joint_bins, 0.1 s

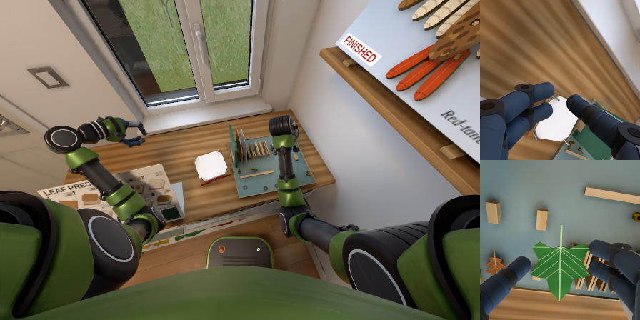R joints -10 15 109 -38 -101 -120, 571 -202 939, 11 4 -99, -44 90 -2, 58, tips 0 -38 145, 12 37 147, -12 37 146. L joints 44 19 119 68 -97 132, 532 419 1075, 46 -23 -86, 66 -56 50, 12, tips 0 15 145, 12 -14 146, -12 -14 146. Torso joints 607. Base. Head 1 59. Camera 102 2 1598, 52 0 -85, 1 -100 0

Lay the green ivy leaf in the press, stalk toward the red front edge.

117 130 132 124 123 130 113 128 128 128 128 128 128 128 128 128 128 128 128 128 128 128 25 128 128 128 128 128 128 128 128 128 128 128 128 128 128 128
